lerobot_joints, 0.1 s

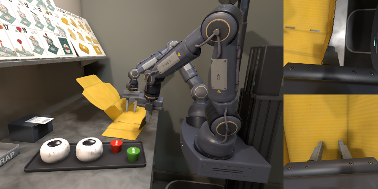R joints 10 32 19 98 -19 52 -70, 478 -150 17, 2 26 -97, 100 -5 1, 40. L joints 1 13 26 124 -20 42 -57, 352 77 58, 11 -26 -96, -99 6 -13, 0. Torso joints 354. Base. Camera 290 839 365, 12 -96 -24, -99 -13 3
{"right_j1.pos": 10.0, "right_j2.pos": 31.8, "right_j3.pos": 18.8, "right_j4.pos": 98.5, "right_j5.pos": -19.0, "right_j6.pos": 52.2, "right_j7.pos": -69.6, "right_grip.pos": 36, "left_j1.pos": 0.7, "left_j2.pos": 13.4, "left_j3.pos": 25.9, "left_j4.pos": 123.8, "left_j5.pos": -19.7, "left_j6.pos": 42.2, "left_j7.pos": -56.8, "left_grip.pos": 0, "t1.pos": 353.8, "forward.pos": 0.0, "left.pos": 0.0, "turn_left.pos": 0.0}

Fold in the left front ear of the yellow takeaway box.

{"right_j1.pos": 10.0, "right_j2.pos": 32.2, "right_j3.pos": 18.5, "right_j4.pos": 99.2, "right_j5.pos": -19.4, "right_j6.pos": 51.2, "right_j7.pos": -69.4, "right_grip.pos": 37, "left_j1.pos": 0.9, "left_j2.pos": 18.8, "left_j3.pos": 26.3, "left_j4.pos": 116.6, "left_j5.pos": -17.3, "left_j6.pos": 45.2, "left_j7.pos": -58.6, "left_grip.pos": 1, "t1.pos": 353.3, "forward.pos": 0.0, "left.pos": 0.0, "turn_left.pos": 0.0}
